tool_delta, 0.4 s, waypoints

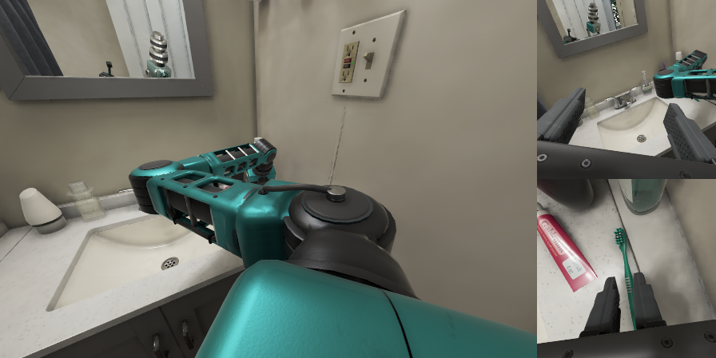R -40 364 606, -13 90 42, 96 0 29, 20. L -282 36 -9, -10 7 99, 91 41 6, 94. Camera 1245, 0 46 89, 100 0 0

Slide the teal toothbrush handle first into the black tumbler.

R493500518501481498500
